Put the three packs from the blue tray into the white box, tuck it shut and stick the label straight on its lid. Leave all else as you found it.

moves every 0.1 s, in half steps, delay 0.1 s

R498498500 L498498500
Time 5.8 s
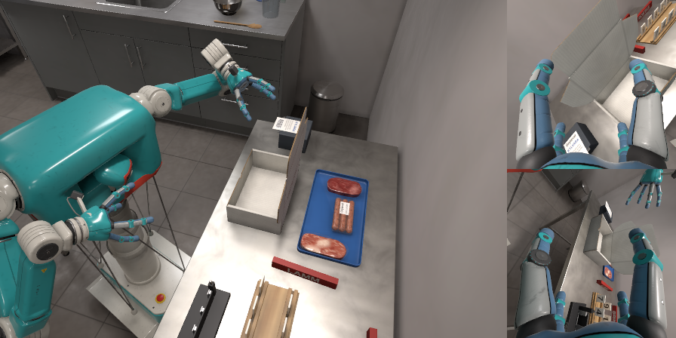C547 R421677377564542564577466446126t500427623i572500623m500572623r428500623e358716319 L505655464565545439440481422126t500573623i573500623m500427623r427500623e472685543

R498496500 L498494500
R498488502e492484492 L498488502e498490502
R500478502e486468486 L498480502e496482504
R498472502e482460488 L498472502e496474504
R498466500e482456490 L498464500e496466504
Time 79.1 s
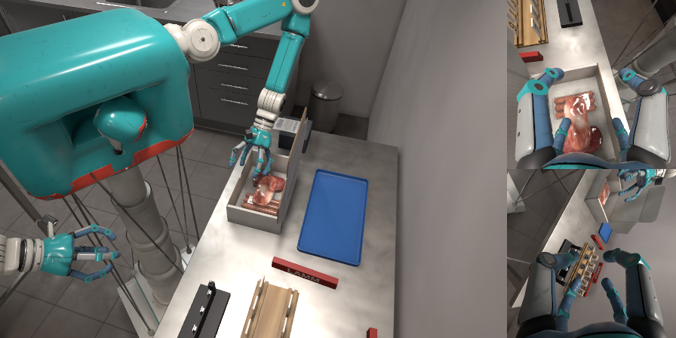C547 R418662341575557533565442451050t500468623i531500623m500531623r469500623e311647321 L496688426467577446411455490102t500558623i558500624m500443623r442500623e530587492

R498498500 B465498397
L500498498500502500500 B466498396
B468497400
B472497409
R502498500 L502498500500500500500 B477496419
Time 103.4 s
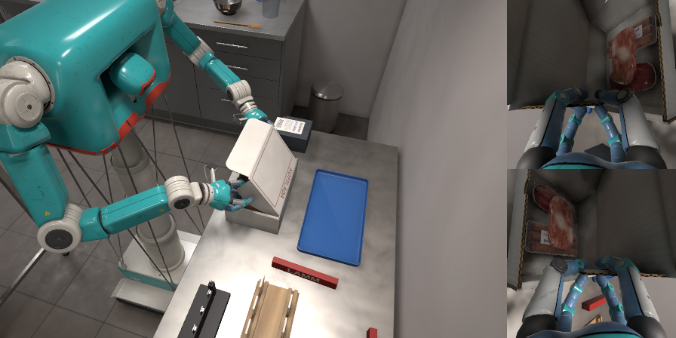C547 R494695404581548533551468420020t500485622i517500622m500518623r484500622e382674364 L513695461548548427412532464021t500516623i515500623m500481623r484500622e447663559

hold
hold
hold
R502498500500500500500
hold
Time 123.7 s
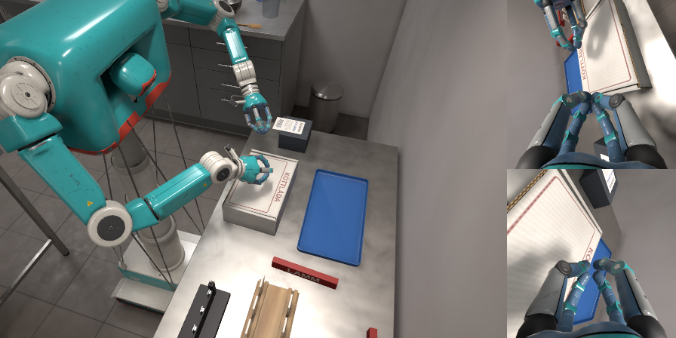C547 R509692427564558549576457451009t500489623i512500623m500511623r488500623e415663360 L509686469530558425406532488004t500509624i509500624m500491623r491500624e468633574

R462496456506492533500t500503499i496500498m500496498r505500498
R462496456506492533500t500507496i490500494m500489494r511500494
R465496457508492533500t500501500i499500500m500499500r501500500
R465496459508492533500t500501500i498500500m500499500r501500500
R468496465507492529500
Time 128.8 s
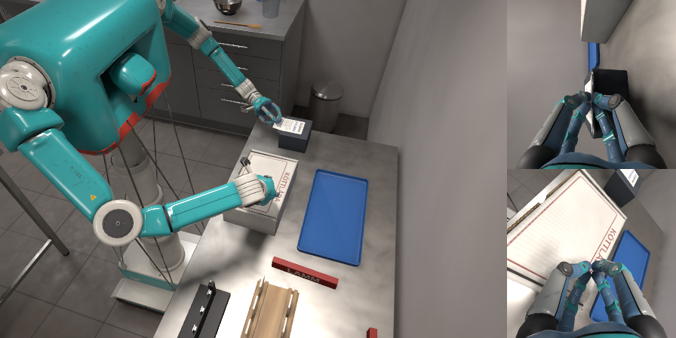C547 R510694409527574561591501459006t500490623i509500623m500510623r490500623e428648350 L524709509559518421431562463005t500509624i509500625m500490624r492500625e444651576

Lt500495498i491500496m500505497r508500495
Lt500490495i484500491m500512492r515500490
Lt500486492i478500486m500518487r522500485
L498498500t500486492i478500486m500519487r523500484
Lm500517488
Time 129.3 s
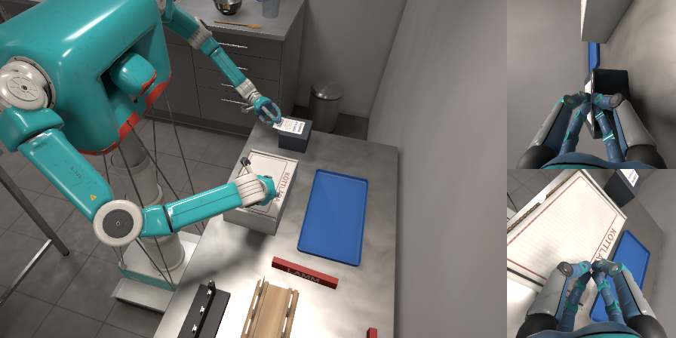C547 R510694409527574561591501459006t500490623i509500623m500510623r490500623e428648350 L524709509559518421431562463001t500507623i507500623m500493622r493500624e444651576

Lr522500485
Lt500489494i482500489m500514491r519500488
Lt500491495i485500491m500511493r516500490
L497498503
hold
Lt500490494i483500490m500512492r517500489
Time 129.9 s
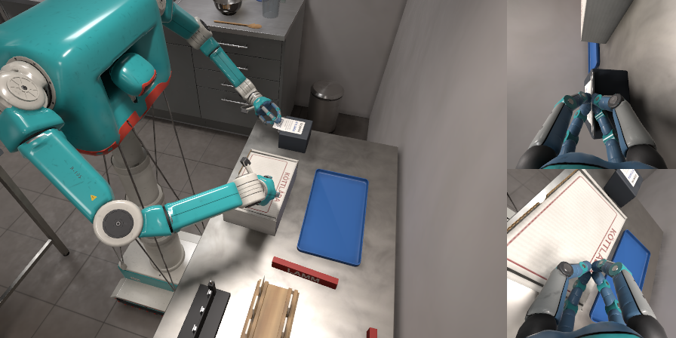C547 R510694409527574561591501459006t500490623i509500623m500510623r490500623e428648350 L524709509559518421431562463000t500507623i506500623m500493622r494500624e444651576

Lt500489494i482500489m500514492r519500488
Lt500487492i480500487m500516490r521500486
L493490504i479500486
L489476505
L477460508500500502500
L466440511501500506500t500491495i484500491m500511494r516500491
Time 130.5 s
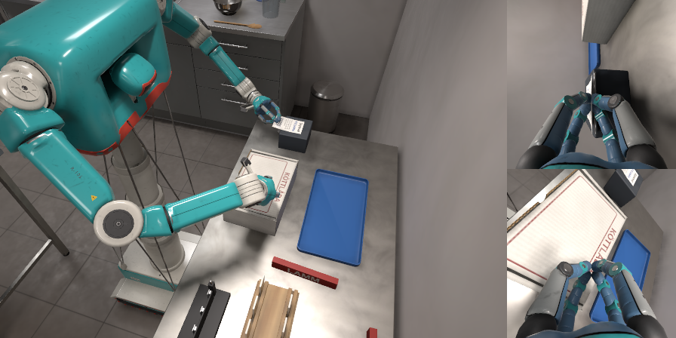C547 R511694409527574561591501459006t500490623i509500623m500510623r490500623e428648350 L523707510559518421431562463000t500506623i506500623m500493622r494500624e443650577

L455426509502500510500
L446414505503500512500t500490494
L445424479503502514500r516500490
L455446437506502515500
L468470407506502515500m499511494
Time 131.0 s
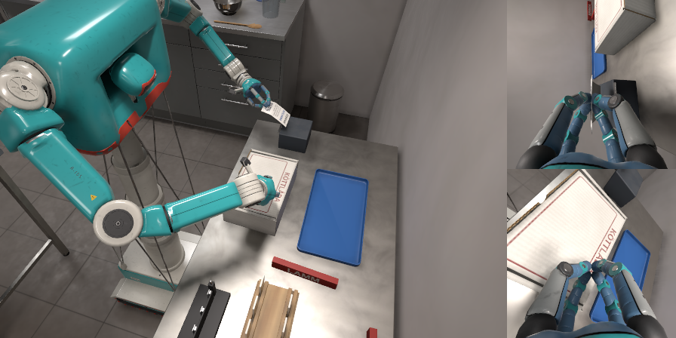C547 R510694409527574561591501459006t500490623i509500623m500510623r490500623e428648350 L511689510557526422425556464000t500507623i506500624m500493623r494500624e435636591

L480488396503502514500
L485498392503502514500m499510494
L485500392505500513500m499510494
L483500391505500511500e525566434
L485500390505500511500e529562427
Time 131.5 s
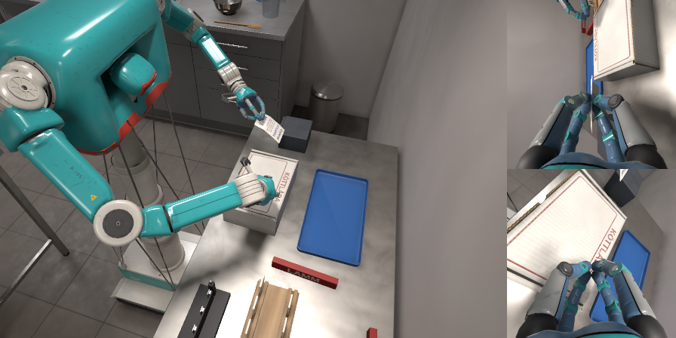C547 R510694409527574561591501459006t500490623i509500623m500510623r490500623e428648350 L506687482552537423418547467000t500507623i506500624m500493623r494500624e438648581

L487500392505502513500e529558418
L485500392503502514500e527554411
L484500397503500514500e525548409
L486500403505500511500
L488500412504500509500
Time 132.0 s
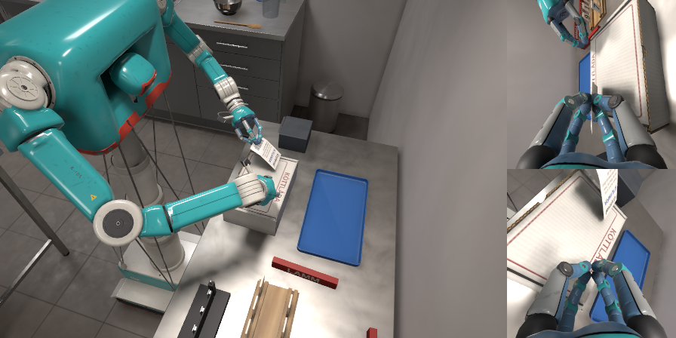C547 R510694409527574561591501459006t500490623i509500623m500510623r490500623e428648350 L502688453547545424413538469000t500507623i506500624m500493623r494500624e446664559

L489498424504500509500
L491498438502502508500
L492498452501502506500t500489493i483499490m499509495r515499491
L495498470501500504500
L497498488
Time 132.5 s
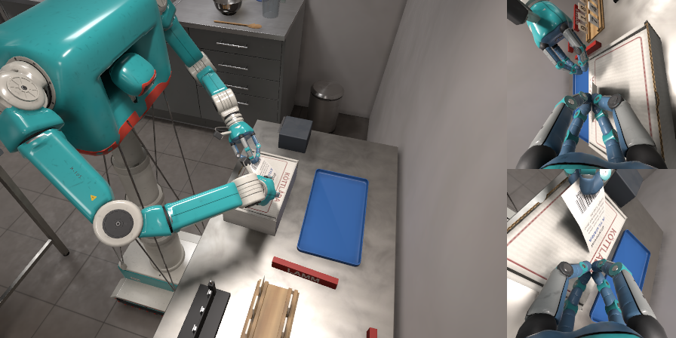C547 R510694409527574561591501459006t500490623i509500623m500510623r490500623e428648350 L500688434543551425410532471000t500506623i506500624m500493623r494500624e450669540

L498498499
hold
hold
R506502525 L495516505496500501500
R513506550 L492536508494500501500i483499489m499509495r515499491
R516508570 L488544509494500501500i483499489m499509495r515499491
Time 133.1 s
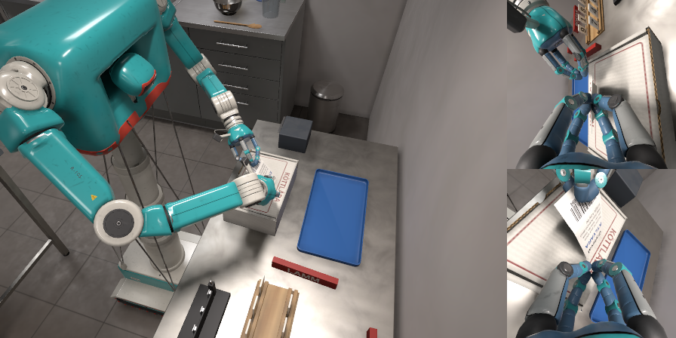C547 R511694411527574561591501459006t500490623i509500623m500510623r490500623e429648351 L499690432542551425410531470000t500506623i506500624m500493623r494500624e449670539

R517508576 L488542509i483499489m499509495r515499491e485504508
R515512568 L489538507500500500500i483499489m499509495r515499491
R512516557 L491534506i483499490m499509496r515499491
R507522537 L493518504i483499490m499509496r515499491
R502524518 L496504501i483499489m498509495r515499491
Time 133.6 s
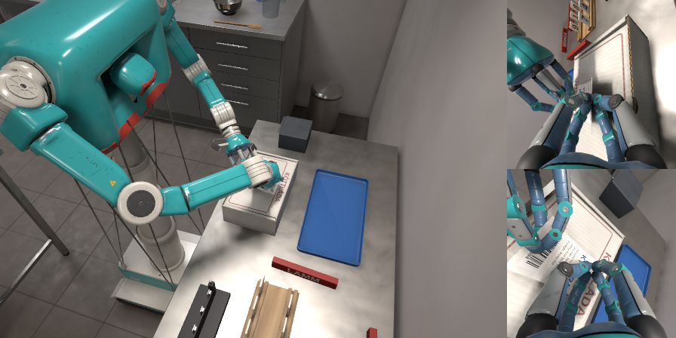C547 R515698429527574561591501459006t500490623i509500623m500510623r490500623e436649365 L497701434542549424410530470001t500506623i506500624m500492623r494500624e444671541

R499516504 L498498500i483499489m498509495r515499491
Li483499489m498509495r517500490
Lt500488493i483499489m498509495
R498498500 Li483499489m498509495
Li483498489m498509495
Li483498489m498509495
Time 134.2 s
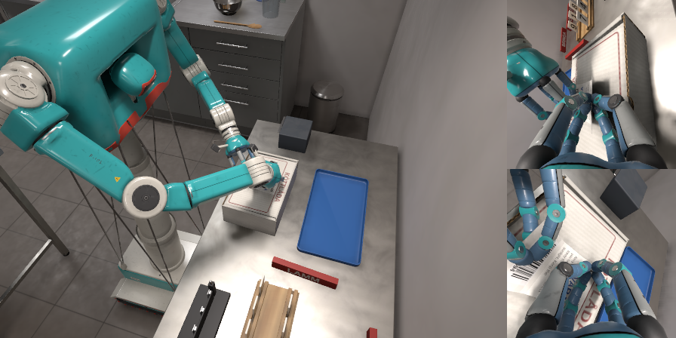C547 R516702431527574561591501459006t500490623i509500623m500510623r490500623e436649368 L497702434542549424410530470000t500506623i506500624m500493623r494500624e444671541

Li483498489m498509495
L500496500i483498489m498509495
Li483498489m498509495
Li483498489m498509495
Li483498489m498509495
Li483498489m498509495
R500500500 Li483498489m498509495
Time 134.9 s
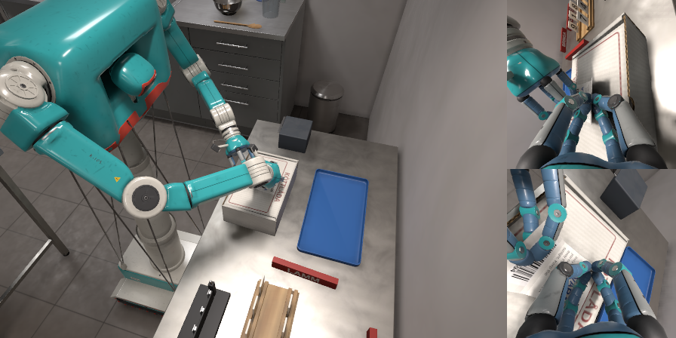C547 R516702431527574561591501459006t500490623i509500623m500510623r490500623e436649368 L497702434542549424410530470000t500506623i506500624m500493623r494500624e444671541

R500504500 Li483498489m499509495
R498506500 Li483498489m499509495r517500489
R498508500 Li483498489m499509495
R498510500 Li483498489m499509495
R498510500 Li483498489m499509495
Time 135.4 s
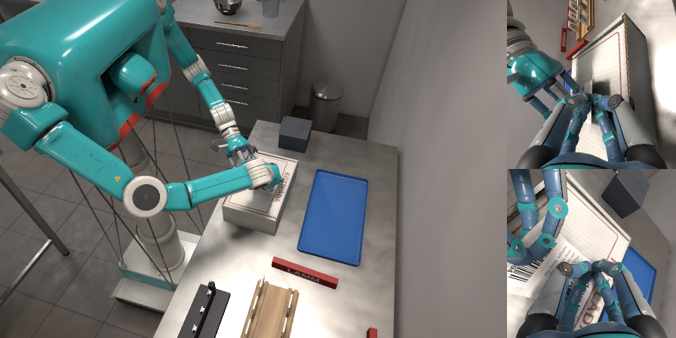C547 R516704431527574561591500459006t500490623i509500623m500510623r492500623e436650369 L497702434542549424410530470000t500506623i506500624m500493623r494500624e444671541

R498512500 Li483498489m499509495
R500498500r496500501 Li483498489m499509495
R500496502r494500502 Li483498489m499509495
Rr494500503 Li483497489m499509495
Li483497489m499509495
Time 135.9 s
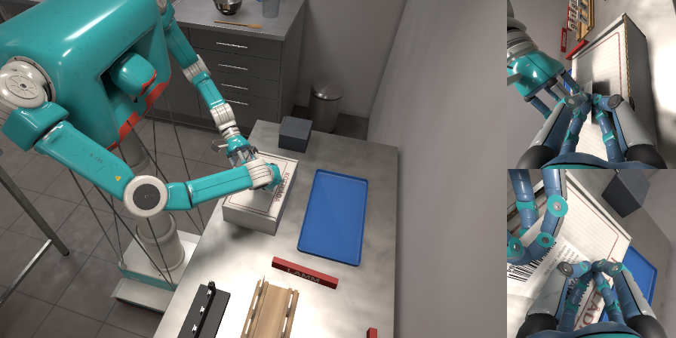C547 R516704431527574561591501459007t500490623i509500623m500510623r493500622e436650369 L497702434542549424410530470000t500506623i506500624m500493623r494500624e444671540

Rr494500503 Li483497489m499509495
R498500500r494500502 Li483497489m499509495
Rr494500502 Lt500490494i485498491m499508496r514500492
R496504501r494500502 Lt500496498i494499497m499503499r506500497
R496508501 Lt500501500i501500500m500499500r499500500
R496510501r493500502 Lt500502500i502500500m500498500r498500500
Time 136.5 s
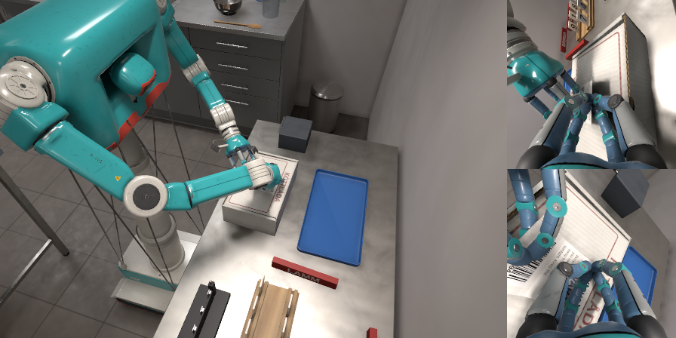C547 R516704431527574561591500459006t500490623i509500623m500510623r492500623e436650369 L497702434542549424410530470001t500506623i507500624m500492623r494500624e444671540

Lt500503500i503500500m500497500r497500500
Rr491500504 L500498500t500504500i504500500m500496500r495500500
Rr490500504 Lt500506500i506500499m500495499r492500499
Rr489500505 Lt500507501i504500500m500496500r491500500
Rr488500505 L497498503t500508502i502500500m500499500r491500500
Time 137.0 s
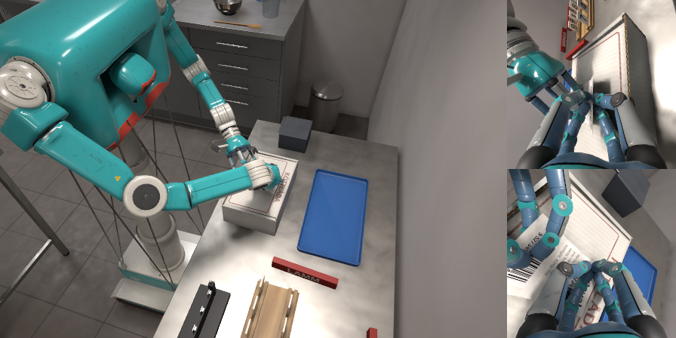C547 R516704431528574561591500459007t500490623i509500623m500510623r494500622e436650369 L497702434542549424410530470007t500509621i511500624m500488623r492500623e444671540

L495498503t500509503r491500501
Rr487500505 L492496502t500509503r494500501
L492496500r500500501
Rr486500505 L492496500r503500500
L490496502r503500500
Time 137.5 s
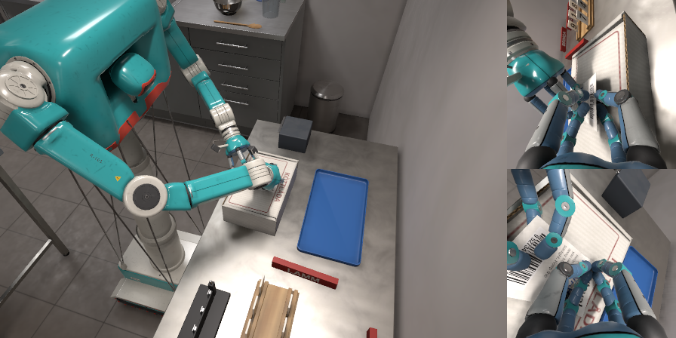C547 R516704431527574561591501459007t500490623i509500623m500510623r493500622e436650369 L497702434542550424410530469015t500515623i513500624m500487623r484500623e444671541

hold
Rr485500505 L490496502t500503501
L490496502
Rr484500505 L490496500t500502501
L494498501t500497500
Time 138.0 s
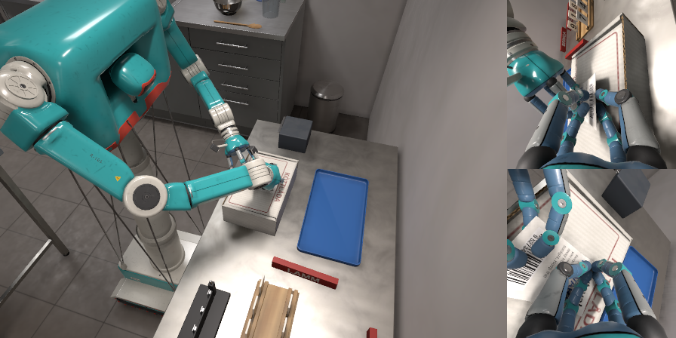C547 R516704431527574561591501459007t500490623i509500623m500510623r493500622e436650369 L496702435542549424410530470017t500517624i513500624m500487623r487500623e443672541

Rr484500505 L498498500t500495499
Rr483500505 L498498500
L497498503
hold
L499498502
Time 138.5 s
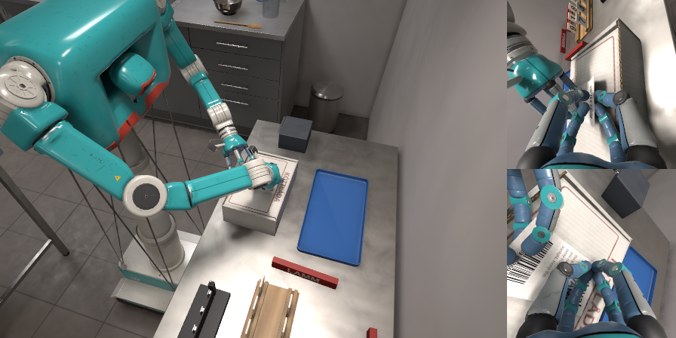C547 R516704431527574561591500459006t500490623i509500623m500510623r492500623e436650369 L494702435542549424410530470013t500514623i513500624m500487623r487500623e442672541

Rr483500505 L498500500
L498500500
L498498500
Rr482500505 L498498500
hold
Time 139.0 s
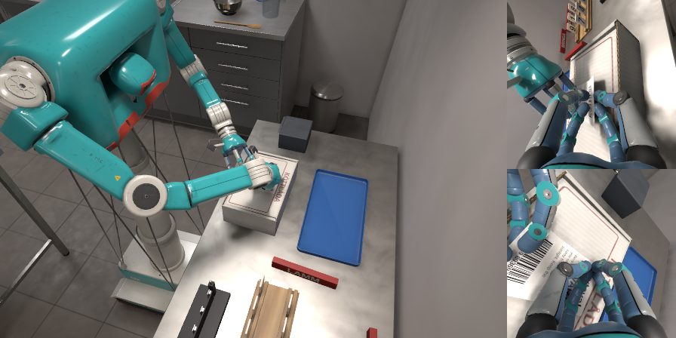C547 R516704431528574561591500459006t500490623i509500623m500510623r492500623e436650369 L494702435542549424410530470013t500513623i513500624m500487623r487500623e441672542

hold
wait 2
Rr482500505
L502500500
hold
L502498500
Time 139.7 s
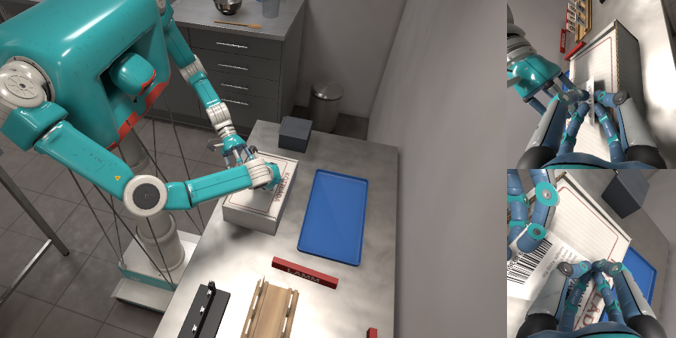C547 R516704431528574561591500459006t500490623i509500623m500510623r491500623e437650369 L493702435542549424410530470013t500513623i513500624m500487623r487500623e441672542

Rr482500505
hold
L498498500
L494498501
L489500505
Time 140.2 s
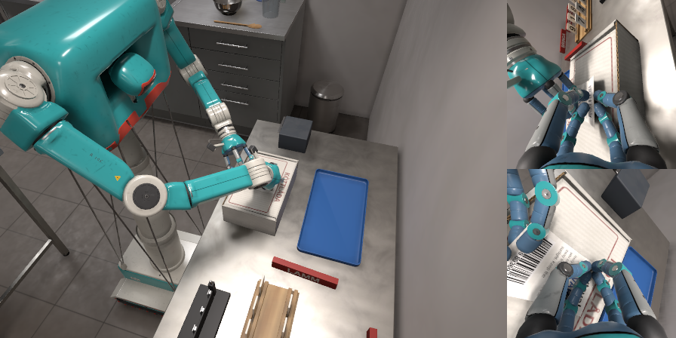C547 R516704431528574561591500459006t500490623i509500623m500510623r491500623e437650369 L493702435542549424410530470013t500513623i513500624m500487623r487500623e441672542

L485498506
Rr481500506 L483498506
L483498506
R497506497 L486494512
R495496497 L491486521
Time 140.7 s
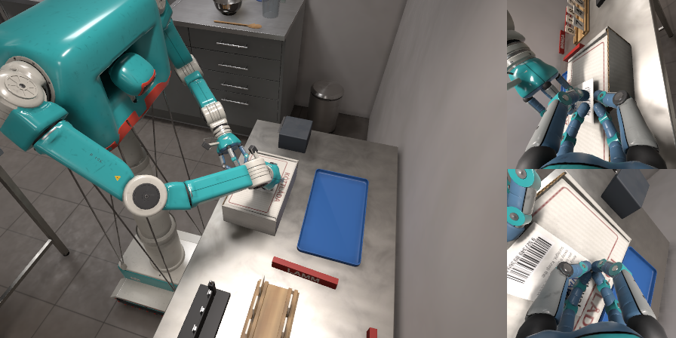C547 R516704431528574561591500459006t500490623i509500623m500510623r490500623e437650369 L489702437542549424410530470013t500513623i513500624m500487623r487500623e437673543

R485488500 L499480535
R463488509r485500504 L507468552
R452496516r489500503 L519460567
R460510514r494500501 L534462578e535452576
R475520508r497500501 L546468577
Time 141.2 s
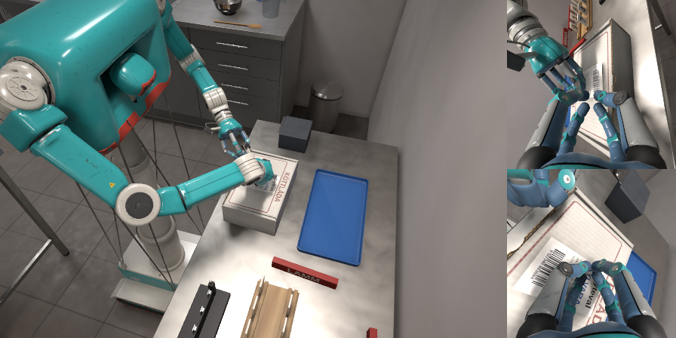C547 R509701433528574561591500459006t500490623i509500623m500510623r481500627e433652365 L491695451542550424410530470013t500513623i513500624m500487623r487500623e438668555

R488524503r497500501 L555472571
R493520504r495500502 L551476564
Rr493500503 L545482557
R495508505 L539486548
R493496506 L532488535
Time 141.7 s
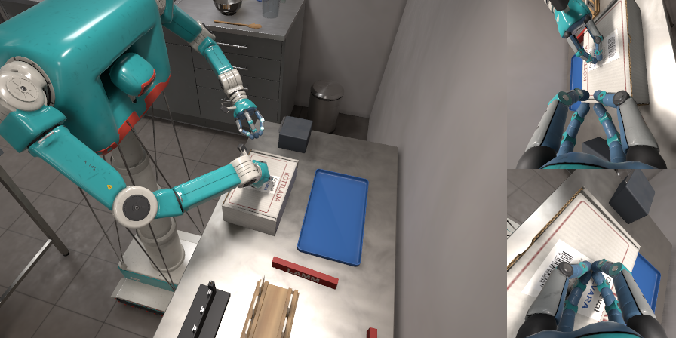C547 R508704433528574561591500459006t500490623i509500623m500510623r491500623e431654365 L504689468542549424410530470013t500513623i513500624m500487623r487500623e448653572

R484488508 L520490524
R463486516 L507494513
R451492517r496500501 L499496504
R460506514r502500499
R479516507r506500498
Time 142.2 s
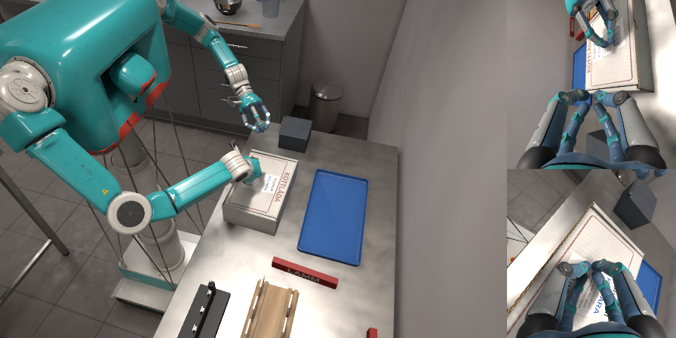C547 R499703437527574561591500459006t500490623i509500623m500510623r485500625e426657362 L508687473542549424410530470013t500513623i513500624m500487623r487500623e451647576

R493516504r506500498
R496514501
hold
R499506502r497500501
Rr495500502
hold
R499498502t500494500i507500500m500506500r487500502 Lt500507500i507500499m500493500r493500500
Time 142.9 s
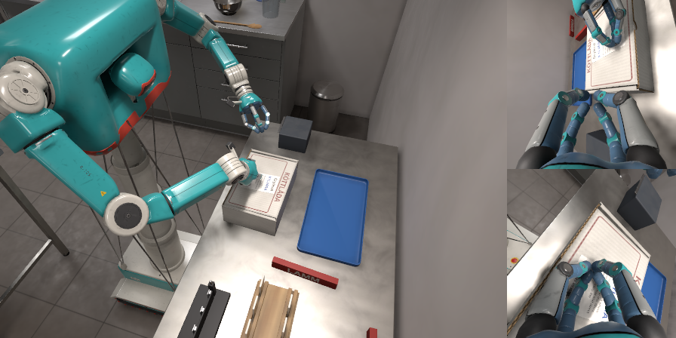C547 R499705437528574561591500459006t500490623i509500623m500510623r495500622e425657362 L508687473542549424410530470013t500513623i513500624m500487623r487500623e451647576

R499482502t500485500i515500501m500514500r476500502 Lt500515500i515500499m500485500r485500500
R496464491502502500500t500482500i519500500m500518500r468500500 Lt500520500i520500500m500480500r480500500
R489452464503506497500r470500499 Lt500514500
R482452438505510497500r489500500e466492438
R476464421507514494500i504500500r502500501e450494430
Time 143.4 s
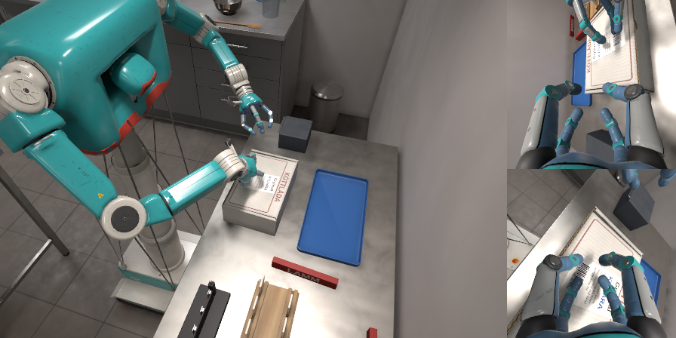C547 R498699434529573561590500457039t500473623i525500623m500525623r467500622e424657358 L508687473542549424410530470048t500532623i530500623m500470623r470500623e451647576

R473474410509516494500r507500501 Lt500501500
R470480406509516494500
R473480408509514494500r504500500
R475480416509514494500r502500500
R477482425507512496500
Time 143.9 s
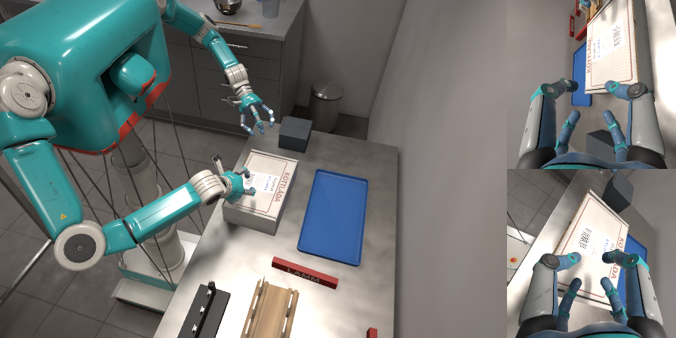C547 R491692410541567562583499445044t500471623i529500623m500529623r470500623e407655340 L508687473542549424410530470055t500534623i534500623m500466623r466500623e451647576

R480486437507510496500
R484488446505510497500
R487490458503508497500
R491492471501504498500
R495494487502502500500
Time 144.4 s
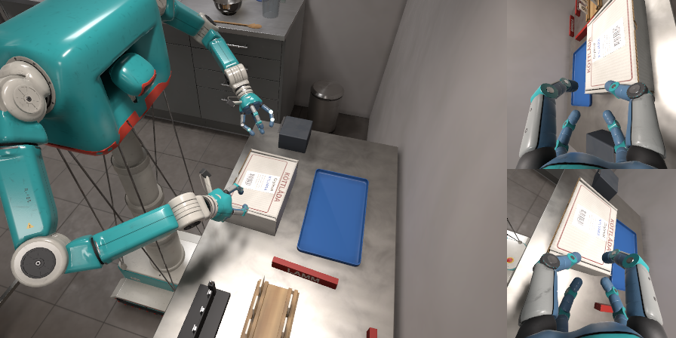C547 R487688394549562561578500437044t500471623i529500623m500529623r471500623e394652332 L508687473542549424410530470055t500534623i534500623m500466623r466500623e451647576

R497496497
hold
hold
hold
hold
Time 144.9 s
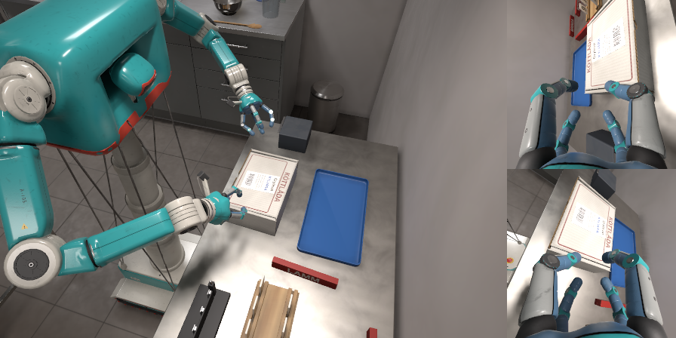C547 R486688392550561561577500436044t500471623i529500623m500529623r471500623e393652331 L508687473542549424410530470055t500534623i534500623m500466623r466500623e451647576

L498498500
hold
hold
hold
hold
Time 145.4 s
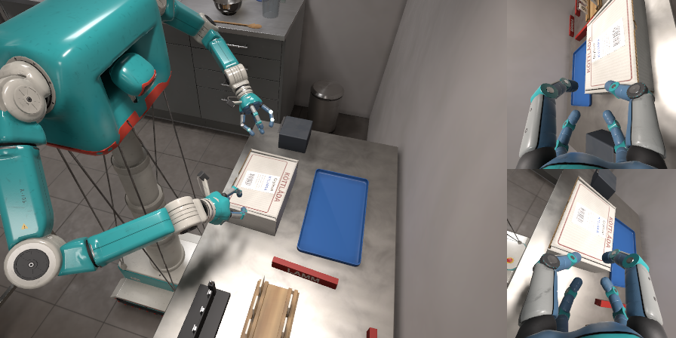C547 R486688392550561561577500436044t500471623i529500623m500529623r471500623e393652331 L508687473542549424410530470055t500534623i534500623m500466623r466500623e451647576

done
